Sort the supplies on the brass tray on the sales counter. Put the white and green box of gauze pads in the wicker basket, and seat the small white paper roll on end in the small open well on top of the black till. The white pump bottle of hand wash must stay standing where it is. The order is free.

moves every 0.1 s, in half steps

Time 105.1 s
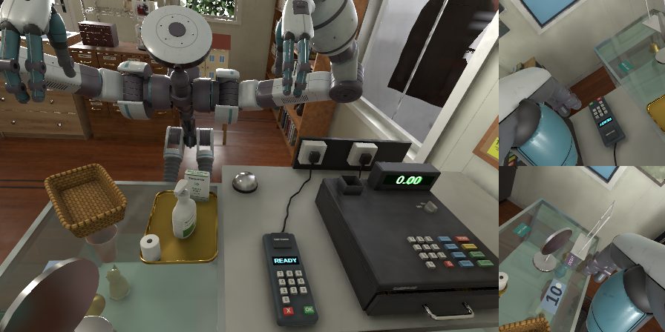C535 R406548375501600500510500400119t521486652i530630654m506630655e311556434 L523543404500600500490500600119t521514652i530370654m506370654e592562481

hold
R510508503t500503501i500497501m500496500
R524518509500502500500t500507501i500493501m500493500
R545534516500504500500t500510501i500490501m500490500
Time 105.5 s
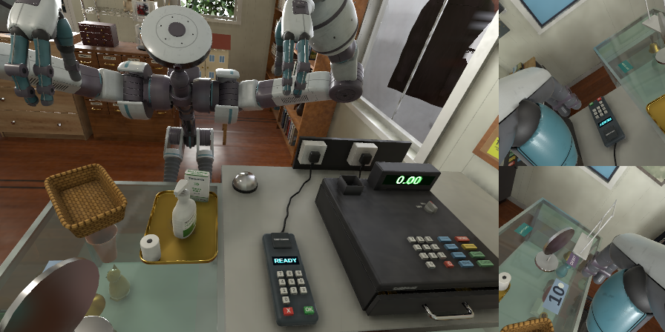C535 R410551376501600499509499400113t521492653i530624655m506625654e312556433 L523543404500600500490500600119t521514652i530370654m506370654e592562481

R563546523500504500500t500511500i500490500m500489500
R575556526500504500500t500510500i500490500m500489500
R579560528500506500500t500510500i500490500m500489500
R582562528500506500500t500511500i500489500m500489500e542492473
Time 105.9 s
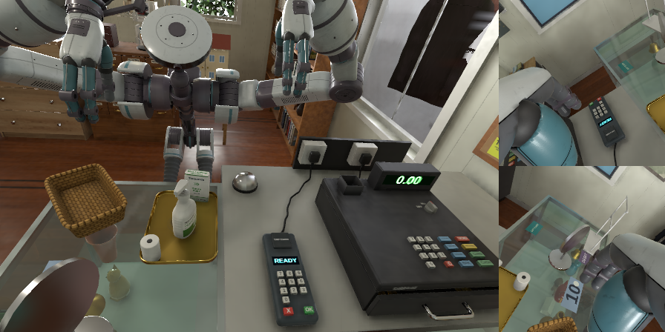C535 R425563382501600499505499400086t521504653i530611655m506611654e319556428 L523543404500600500490500600119t521514652i530370654m506370654e592562481

R582564528500506500500t500511500i500490500m500489500
R583562530500506500500t500512500i500490500m500489500
R583564530500506500500t500511500i500490500m500489500
R582562528500506500500t500510500i500489500m500489500
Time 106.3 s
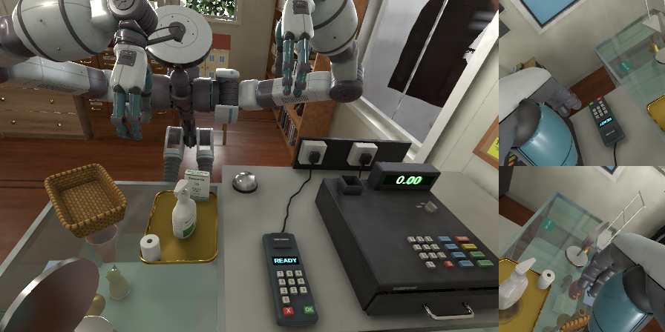C535 R443576388500600499501499400059t521518653i530598655m506597655e330555421 L523543404500600500490500600119t521514652i530370654m506370654e592562481

R582562528500506500500t500509500i500495500m500495500
R580562530502506499500t500502500i500495500m500495500e570496470
R581562531502504499500t500502500i500496500m500497500e572496473
R576556528500504500500t500498500i500498500m500499500
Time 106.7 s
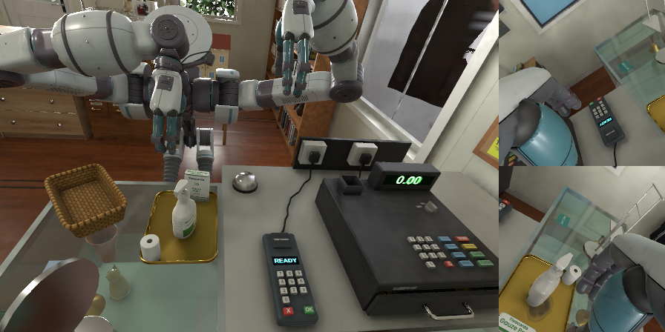C535 R460589395500600500497500400047t521523653i530591655m506591654e345555414 L523543404500600500490500600119t521514652i530370654m506370654e592562481

R568552524500504500500t500507499i500494499m500498499
R557542519500504500500t500501500i500499500m500499500
R545534516500504500500t500502500i500498500
R528522511i500502500
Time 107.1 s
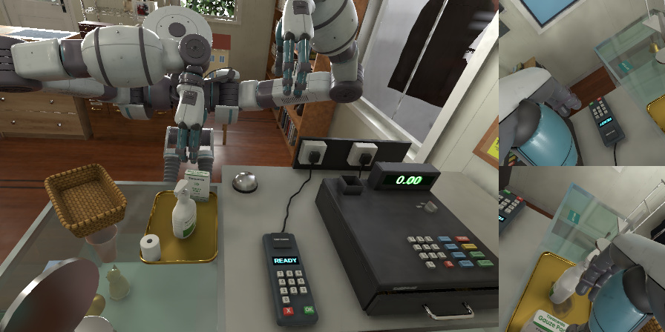C535 R471598399500600500494500400043t521526653i530588655m506590654e358555410 L523543404500600500490500600119t521514652i530370654m506370654e592562481

hold
R501502502
hold
hold
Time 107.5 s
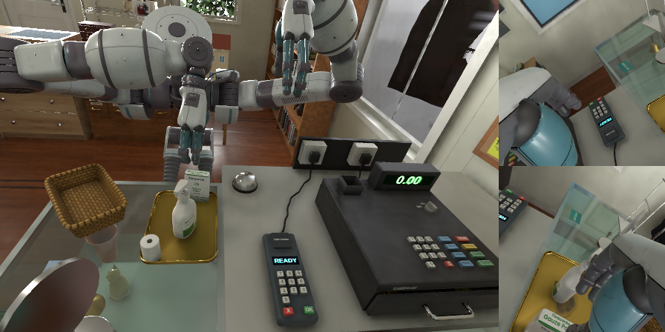C535 R472598399500600500494500400044t521526653i530590654m506590654e360556409 L523543404500600500490500600119t521514652i530370654m506370654e592562481

R503510500
R504526499
R506542501500502500500
R506552501
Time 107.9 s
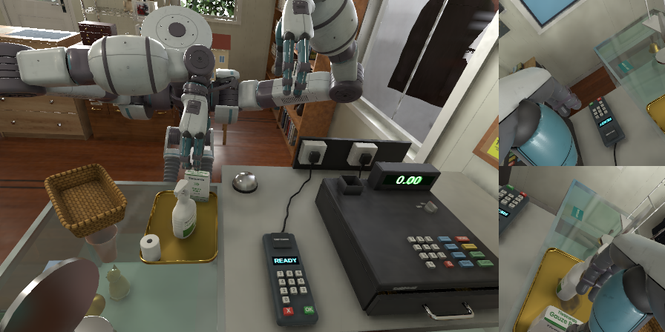C535 R473604399500600500493500400044t521526653i530590654m506590654e360558408 L523543404500600500490500600119t521514652i530370654m506370654e592562481

R506558501500502500500
R503558500
R501552502
R500546500e500518493
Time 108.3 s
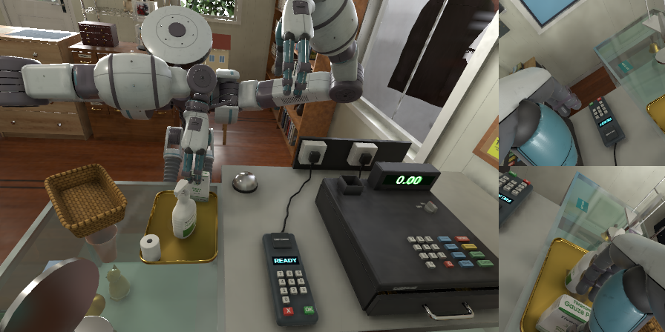C535 R474615399500600500492500400044t521526653i530590654m506590654e362564406 L523543404500600500490500600119t521514652i530370654m506370654e592562481

R500538500e499512496
R500530500
R500520500
R500508500
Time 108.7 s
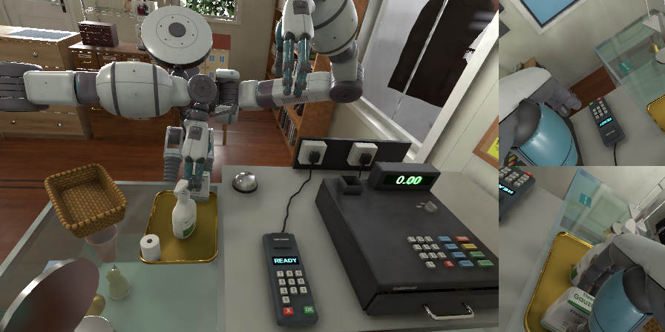C535 R474622399500600500492500400044t521526653i530590654m506590654e362566405 L523543404500600500490500600119t521514652i530370654m506370654e592562481

hold
hold
hold
Rt500504500i500497500m500496500
Rt500505500i500495500m500495500
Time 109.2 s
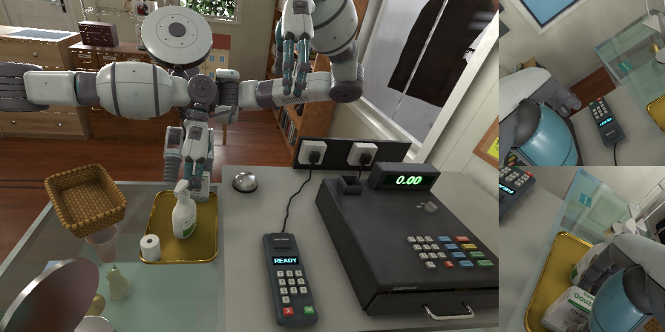C535 R474622399500600500492500400043t521526653i530589654m506589654e362566405 L523543404500600500490500600119t521514652i530370654m506370654e592562481

Rm500495500
Rt500504500i500495500m500495500
Rt500504500i500496500m500495500
Rt500504500i500495500m500495500
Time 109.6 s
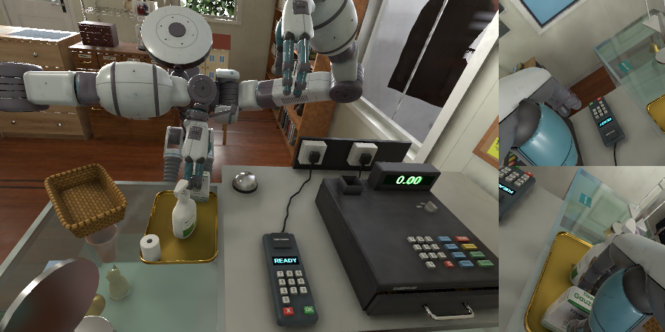C535 R474622399500600500492500400030t522532653i530583654m506582654e362566405 L523543404500600500490500600119t521514652i530370654m506370654e592562481

Rt500504500i500495500m500495500
Rt500504500i500495500m500495500
Rt500504500i500495500m500495500
Rt500501500i500499500m500499500
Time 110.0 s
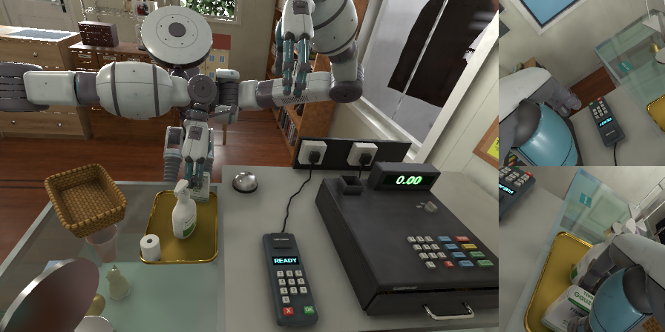C535 R474622399500600500492500400023t522534654i530578655m506578655e362566405 L523543404500600500490500600119t521514652i530370654m506370654e592562481

Rt500506498i500498499m500499499
Rt500511497i500495498m500498498
Rt501512497i500493498m500496498
Rt501512497i500492498m500495498
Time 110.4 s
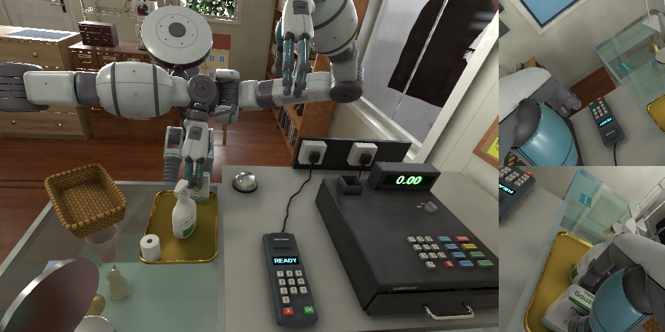C535 R474622399500600500492500400021t522536653i530577654m506578654e362566405 L523543404500600500490500600119t521514652i530370654m506370654e592562481

hold
Ri500493498
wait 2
R500480500
R499456498
R492430499
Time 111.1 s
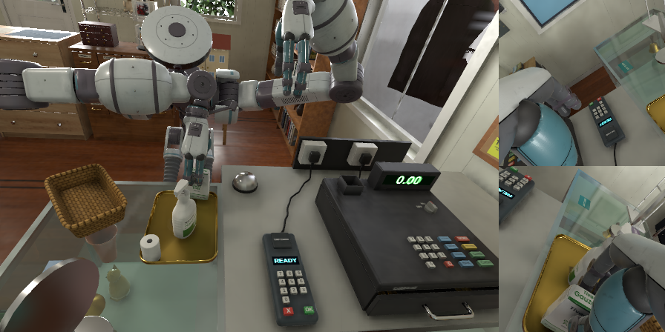C535 R474617399500600500492500400021t522536653i530577654m506578654e361564405 L523543404500600500490500600119t521514652i530370654m506370654e592562481

R482418499
R457420493
R429436486
R406458481
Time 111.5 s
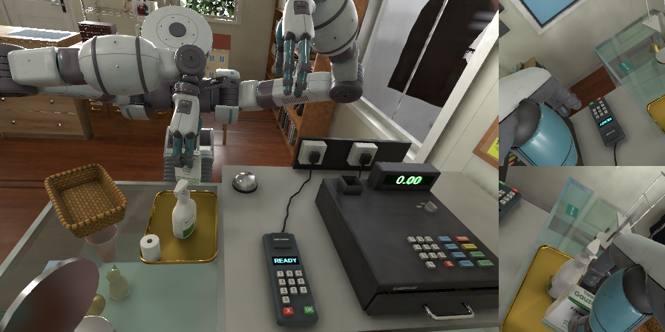C535 R465602398500600499492499400021t522536653i530577654m506578654e352559410 L523543404500600500490500600119t521514652i530370654m506370654e592563481

R397478480e397510533
R396492478e395516537
R397496480e397522540
R397498480e400528543
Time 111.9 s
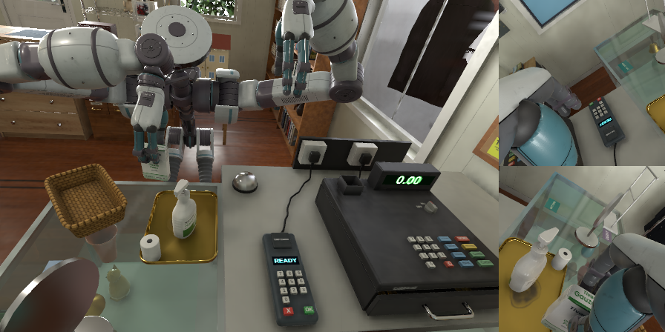C535 R443599393501600499492499400021t522536653i530577654m506578654e330562417 L523543404500600500490500600119t521514652i530370654m506370654e592562481

R396498478e399530549
R396498478e403530554
R394498480e408532557
R397500480e415532560
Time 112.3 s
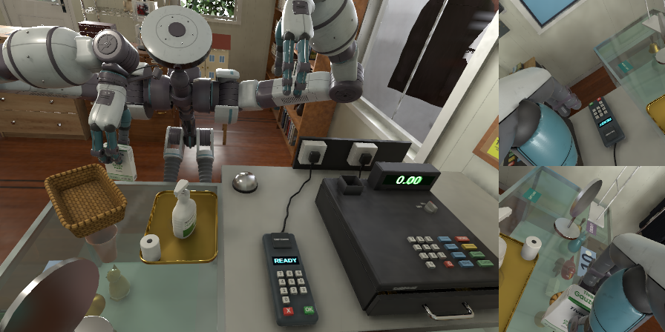C535 R421598389500600499492499400021t522536653i530577654m506578654e310569429 L523543404500600500490500600119t521514652i530370654m506370654e592562481

R400502480
R410506483500502500500
R424510485
R446518488
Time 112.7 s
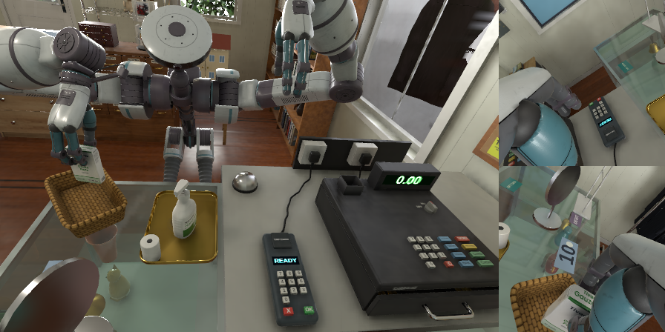C535 R402599385501600499492499400021t522536653i530577654m506578654e295576440 L523543404500600500490500600119t521514652i530370654m506370654e592562481

R466524491
R485518496
hold
hold
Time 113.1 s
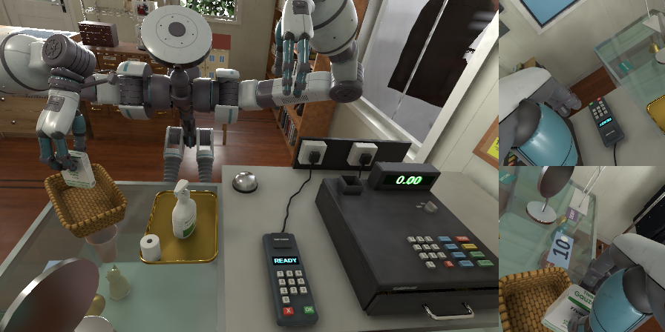C535 R397603384501600499491499400021t522536653i530577654m506578654e292579444 L523543404500600500490500600119t521514652i530370654m506370654e592562481

hold
hold
R500516500
R502534499
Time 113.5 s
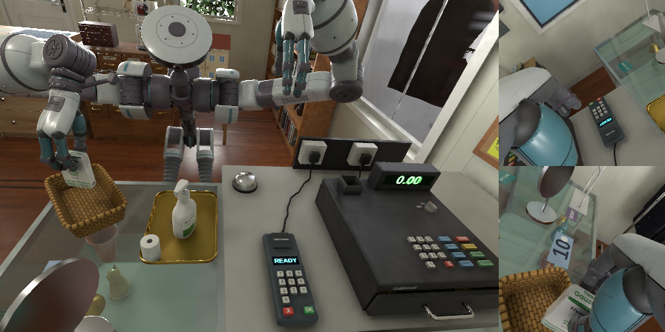C535 R397603384500600499491499400021t522536653i530577654m506578654e292580444 L523543404500600500490500600119t521514652i530370654m506370654e592562481

R502548499e491516504
R500552500e490514507
R500548500
R500542500
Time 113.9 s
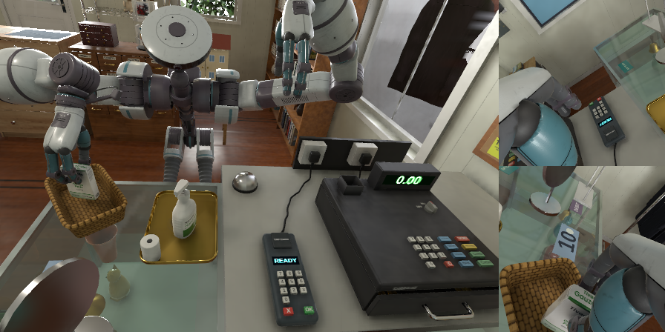C535 R397614384500600499491499400021t522536653i530577654m506578654e290583444 L523543404500600500490500600119t521514652i530370654m506370654e592563481

R500536500
R500530500
R500522500
R500516500
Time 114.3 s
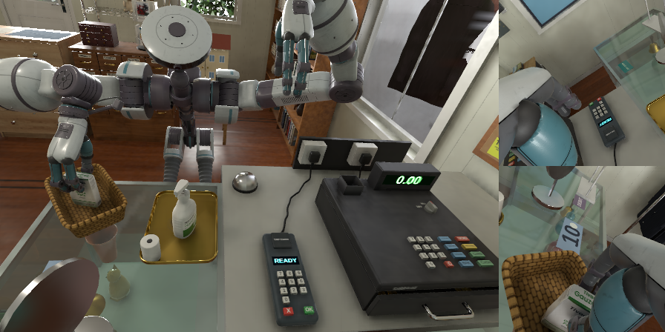C535 R397620384500600499491499400021t522536653i530577654m506578654e290586444 L523543404500600500490500600119t521514652i530370654m506370654e592562481

hold
R500504500
hold
hold
R500500500
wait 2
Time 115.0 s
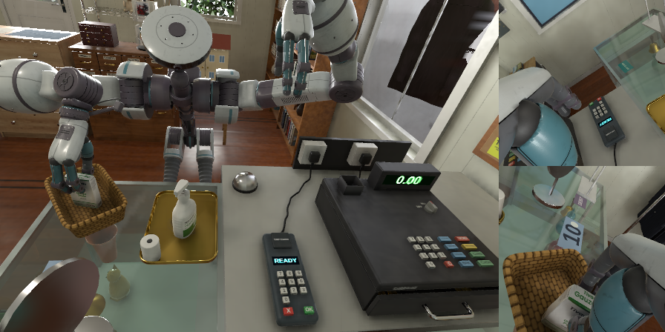C535 R397621384500600499491499400021t522536653i530577654m506577654e289587444 L523543404500600500490500600119t521514652i530370654m506370654e592562481

hold
R500500500
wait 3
Rt501511498m500496499
Rt500505499i500497499m500498500
Rt500500499i500501500m500500499
Rt500499500m500501500
Ri500501500
Rt500499500i500501500m500501500
Rt500501500i500500499
R500492500t500497500i500503500m500504500
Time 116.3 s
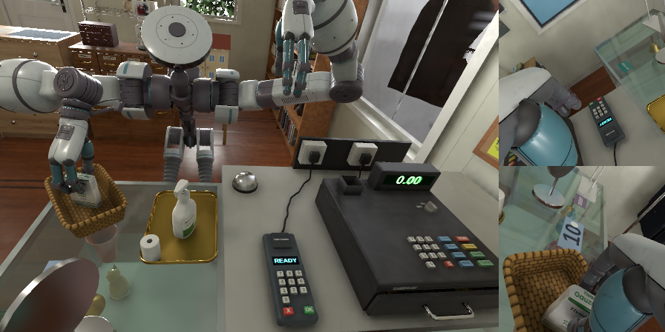C535 R397621384500600499491499400025t522533653i530579654m506579654e289587444 L523543404500600500490500600119t521514652i530370654m506370654e592562481

R500478500t500493500i500508500m500508500
R500456500t500489500i500511501m500511500
R500436500t500489500i500512500m500512500
R500426500t500493500
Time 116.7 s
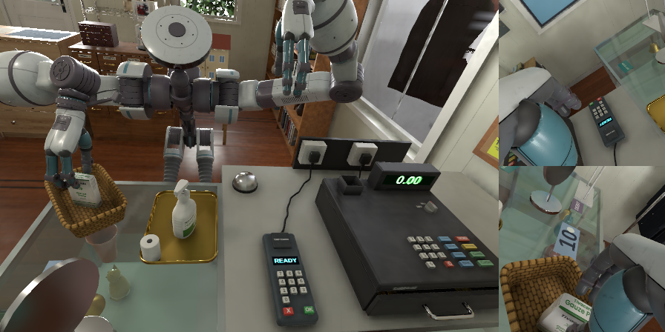C535 R397613384501600499491499400046t521524653i530590655m506590654e290584444 L523543404500600500490500600119t521514652i530370654m506370654e592562481

R500424500t500497500e512466496
R500434500i500502500e509468498
R500444500e509472498
R500464500
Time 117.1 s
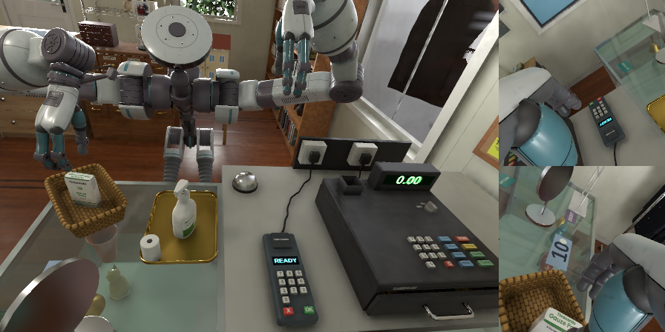C535 R397599384501600499491499400054t521521653i530594654m506595654e292577443 L523543404500600500490500600119t521514652i530370654m506370654e592562481

hold
R500498500
hold
hold
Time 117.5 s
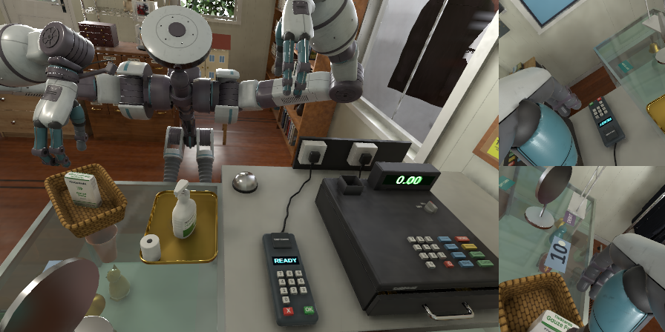C535 R397597384500600499491499400054t521521653i530595654m506595654e293576443 L523543404500600500490500600119t521514652i530370654m506370654e592562481

L492506493t500497501i500503501m500504500
L480516483t500493501i500507501m500507500
L463530468t500490501i500510501m500510500
L449540456t500489500i500510500m500511500
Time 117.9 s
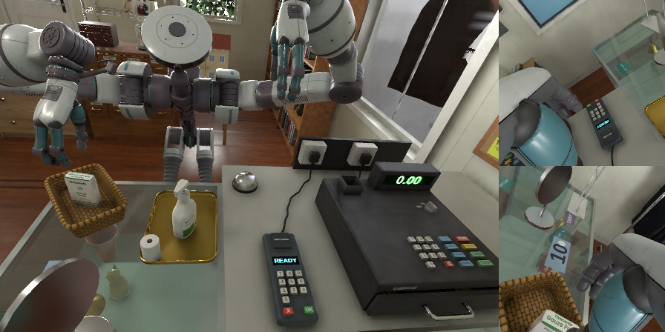C535 R397597384500600499491499400054t521521653i530595654m506595654e293576443 L519546401500600500490500600109t522507653i530378655m506377654e591563478

L439548446t500490500i500510500m500511500
L434554442t500490500i500510500m500511500e476500455
L432556444t500489500i500510500m500511500e473498455
L432554444t500489500i500511500m500511500
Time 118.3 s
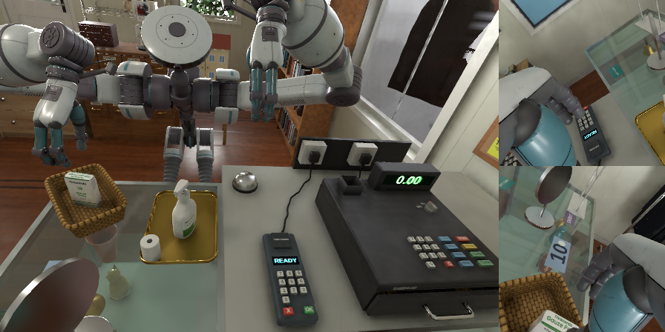C535 R397597384500600499491499400054t521521653i530595654m506595654e293576443 L506557389500600501490499600083t522494653i530391655m506391654e586563469

L431554442t500488500i500511500m500511500
L433554441t500489500i500511500m500511500
L433554441t500497500i500501500m500501500e463504448
L431554442t500488499i500507499m500504499e461504449
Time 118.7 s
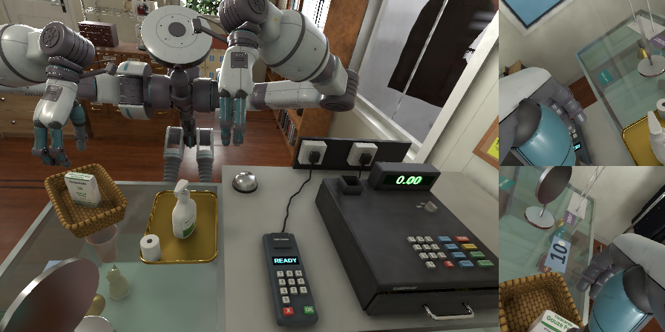C535 R397597384500600499491499400054t521521653i530595654m506595654e293576443 L491569376500600501490499600058t522482653i530403655m506403655e578564457

L431554445t500501500i500503500m500502500e459506449
L432556444t500498500i500503500m500504500
L433554441t500494500i500505500m500503500
L433554441t500499500i500499500m500501500
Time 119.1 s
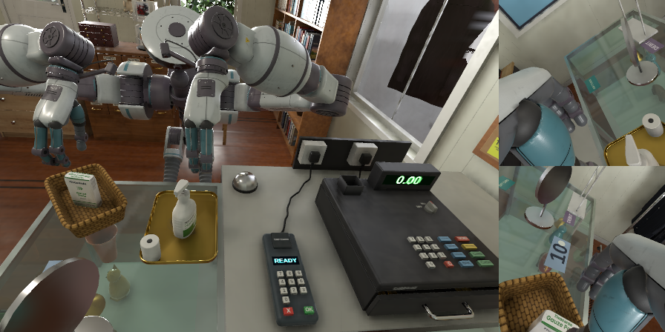C535 R397597384500600499491499400054t521521653i530595654m506595654e293576443 L477580364500600501490499600052t522478653i530406655m506405654e568566445

L433554441t500501500i500499500e450510450
L432556444
L436558445
L439564446
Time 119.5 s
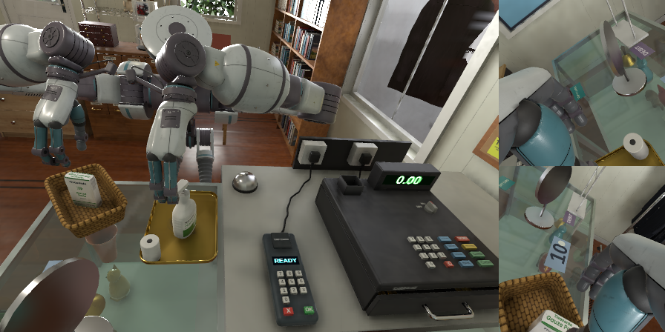C535 R397597384500600499491499400054t521521653i530595654m506595654e293576443 L462592352500600501490499600052t521478653i530406655m506406654e557569434

L448568454
L459568466e472526473
L474560479e485522484
L489552488e494524489
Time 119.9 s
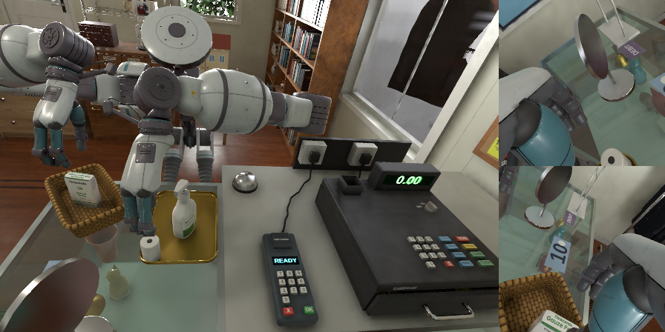C535 R397597384500600499491499400054t521521653i530595654m506595654e293577443 L453606345500600501490499600052t522478653i530406655m506406654e550574428

L496534495e503514498
Le503504500
hold
hold
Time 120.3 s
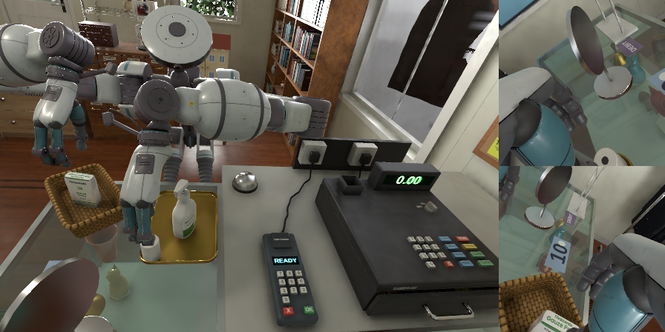C535 R397597384500600499491499400054t521521653i530595654m506595654e293576443 L453610344500600500490500600052t522478653i530406655m506406654e550576427

L498504501
L498520504
L498538507
L496552508
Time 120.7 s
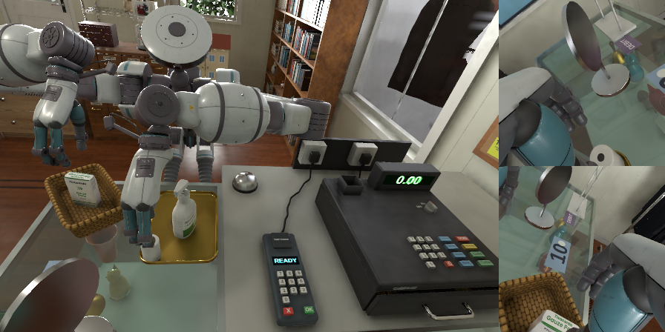C535 R397597384500600499491499400054t521521653i530595654m506595654e293576443 L452614345500600500490500600052t522478653i530406655m506406654e551578427

L496560508
L496558505
L500552503e503522498
L500540500e502512499
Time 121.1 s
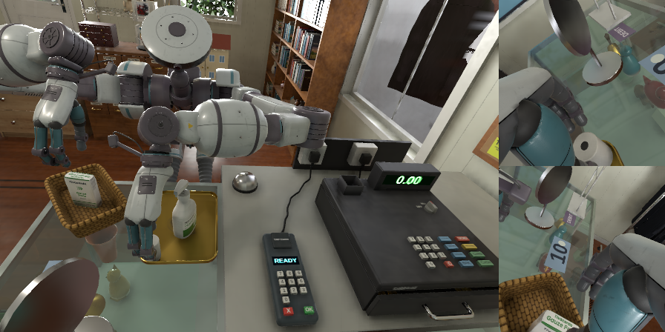C535 R397597384500600499491499400054t521521653i530595654m506595654e293576443 L452626346500600500490500600052t522478653i530406655m506406654e552584426

R500500500 L500530500
L500516500
hold
hold
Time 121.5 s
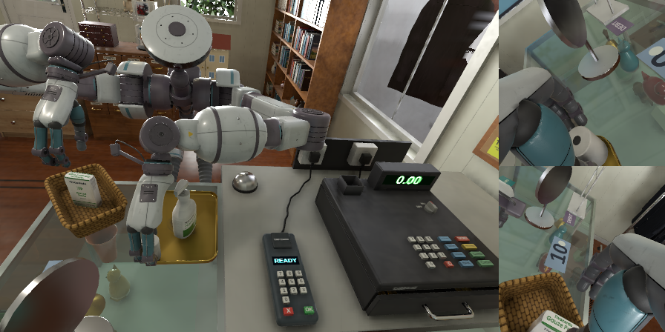C535 R397597384500600499491499400054t521521653i530595654m506595654e293576443 L452630346500600500490500600052t522478653i530406655m506406654e552586426

hold
Lt500497500i500504500m500503500
Lt500495500i500505500m500505500
Li500505500
Lt500496500i500505500m500505500
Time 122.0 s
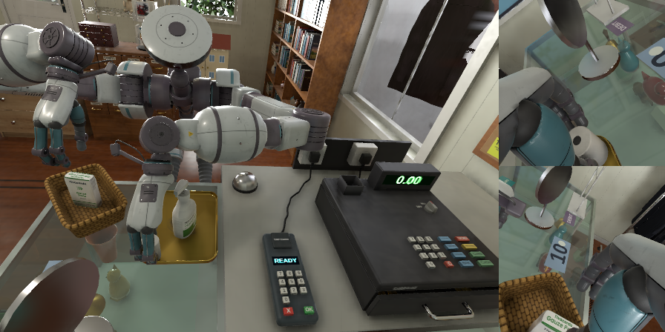C535 R397597384500600499491499400054t521521653i530595654m506595654e293576443 L452630346500600500490500600043t522474653i530411655m506410654e552586426

Lt500497500i500505500m500505500
Lt500497500i500505500
Lt500496500i500505500m500505500
Lt500501500i500501500m500504500
